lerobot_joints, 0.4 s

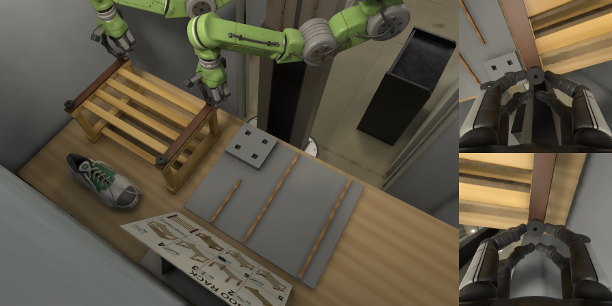R joints 46 -29 81 64 113 156 147, 334 -458 216, 0 0 -100, 18 -98 0, 24, tips 18 -20 147, 18 20 146, -18 8 144, -18 -9 143. L joints -47 -34 89 58 120 147 -120, 327 -68 217, 1 0 -100, -31 -95 0, 24, tips 18 20 147, 18 -20 147, -18 -10 144, -18 8 143. Torso joints 824. Base. Camera 822 372 1024, -38 -31 -87, -57 82 -4
{"right_j1.pos": 45.9, "right_j2.pos": -29.3, "right_j3.pos": 80.9, "right_j4.pos": 64.3, "right_j5.pos": 113.2, "right_j6.pos": 156.0, "right_j7.pos": 146.9, "right_grip.pos": 19, "right_thumb_x.pos": 18.2, "right_thumb_y.pos": -19.7, "right_thumb_z.pos": 146.6, "right_index_x.pos": 18.4, "right_index_y.pos": 19.8, "right_index_z.pos": 146.5, "right_middle_x.pos": -18.4, "right_middle_y.pos": 7.8, "right_middle_z.pos": 143.5, "right_ring_x.pos": -18.4, "right_ring_y.pos": -8.5, "right_ring_z.pos": 143.5, "left_j1.pos": -47.3, "left_j2.pos": -34.0, "left_j3.pos": 88.8, "left_j4.pos": 57.9, "left_j5.pos": 119.9, "left_j6.pos": 147.4, "left_j7.pos": -120.3, "left_grip.pos": 19, "left_thumb_x.pos": 18.5, "left_thumb_y.pos": 19.8, "left_thumb_z.pos": 146.7, "left_index_x.pos": 18.4, "left_index_y.pos": -20.3, "left_index_z.pos": 146.6, "left_middle_x.pos": -18.4, "left_middle_y.pos": -10.2, "left_middle_z.pos": 143.5, "left_ring_x.pos": -18.4, "left_ring_y.pos": 8.1, "left_ring_z.pos": 143.2, "t1.pos": 824.3, "forward.pos": 0.0, "left.pos": 0.0, "turn_left.pos": 0.0}

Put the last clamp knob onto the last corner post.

{"right_j1.pos": 45.9, "right_j2.pos": -29.0, "right_j3.pos": 79.8, "right_j4.pos": 64.7, "right_j5.pos": 113.7, "right_j6.pos": 155.4, "right_j7.pos": 147.2, "right_grip.pos": 8, "right_thumb_x.pos": 18.1, "right_thumb_y.pos": -16.3, "right_thumb_z.pos": 145.6, "right_index_x.pos": 18.4, "right_index_y.pos": 16.5, "right_index_z.pos": 145.6, "right_middle_x.pos": -18.4, "right_middle_y.pos": 14.0, "right_middle_z.pos": 145.7, "right_ring_x.pos": -18.4, "right_ring_y.pos": -14.8, "right_ring_z.pos": 145.7, "left_j1.pos": -45.5, "left_j2.pos": -35.1, "left_j3.pos": 89.6, "left_j4.pos": 57.2, "left_j5.pos": 121.5, "left_j6.pos": 145.9, "left_j7.pos": -155.6, "left_grip.pos": 8, "left_thumb_x.pos": 18.6, "left_thumb_y.pos": 12.1, "left_thumb_z.pos": 144.0, "left_index_x.pos": 17.4, "left_index_y.pos": -8.9, "left_index_z.pos": 143.3, "left_middle_x.pos": -18.4, "left_middle_y.pos": -10.0, "left_middle_z.pos": 143.4, "left_ring_x.pos": -18.4, "left_ring_y.pos": 8.4, "left_ring_z.pos": 143.6, "t1.pos": 827.8, "forward.pos": 0.0, "left.pos": 0.0, "turn_left.pos": 0.0}
